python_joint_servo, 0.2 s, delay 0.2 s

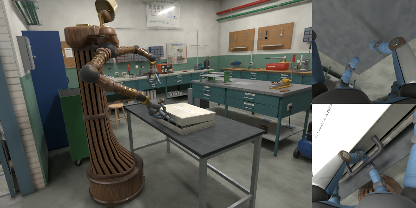R joints 107 75 -138 128 12 -25 -133, 481 -390 103, 67 24 -70, -68 -17 -71, 0, tips 0 -8 178, 131 0 169, 0 9 179, -131 0 169. L joints 59 95 -105 133 83 -75 94, 495 229 280, 0 -1 -100, -94 -34 0, 44, tips 0 32 179, 144 0 160, 0 -32 179, -146 0 158. Torso joints 467. Base. Camera 203 -1811 590, 14 96 -26, 99 -16 -5
right.servo_j([1.863, 1.316, -2.416, 2.226, 0.211, -0.428, -2.315])
right.gripper.move(0.000)
right.move_thumb(0.000, -0.008, 0.178)
right.move_index(0.131, 0.000, 0.169)
right.move_middle(0.000, 0.009, 0.179)
right.move_ring(-0.131, 0.000, 0.169)
left.servo_j([1.034, 1.650, -1.836, 2.323, 1.444, -1.316, 1.636])
left.gripper.move(0.044)
left.move_thumb(0.000, 0.032, 0.179)
left.move_index(0.144, 0.000, 0.160)
left.move_middle(0.000, -0.032, 0.179)
left.move_ring(-0.146, 0.000, 0.158)
torso.move(0.467)
base.move(0.000, 0.000, 0.000)

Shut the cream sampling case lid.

right.servo_j([1.864, 1.303, -2.435, 2.203, 0.164, -0.408, -2.288])
right.move_thumb(0.000, -0.006, 0.177)
right.move_middle(0.000, 0.003, 0.176)
left.servo_j([1.034, 1.650, -1.837, 2.322, 1.443, -1.315, 1.636])
left.move_index(0.147, 0.000, 0.156)
left.move_middle(0.000, -0.031, 0.179)
left.move_ring(-0.145, 0.000, 0.158)
